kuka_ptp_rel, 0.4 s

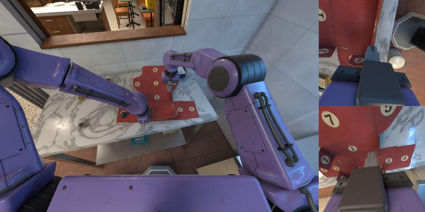R joints 122 -13 14 60 14 -72 37, 612 -64 103, 1 0 -100, 6 -100 0, 0. L joints 138 14 36 124 -64 -35 6, 415 68 65, 19 -12 -97, -98 -6 -18, 2. Torso joints 806. Base. Head 0 55. Camera 121 0 611, 57 0 -82, 0 -100 0

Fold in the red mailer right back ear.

R: PTP_REL {A1 0.25, A2 0.01, A3 0.01, A4 0.38, A5 -0.02, A6 0.22, A7 -0.06}
R: GRIP(0.5)
L: PTP_REL {A1 0.14, A2 -0.07, A3 0.00, A4 0.16, A5 -0.10, A6 0.08, A7 0.18}
L: GRIP(0.0)
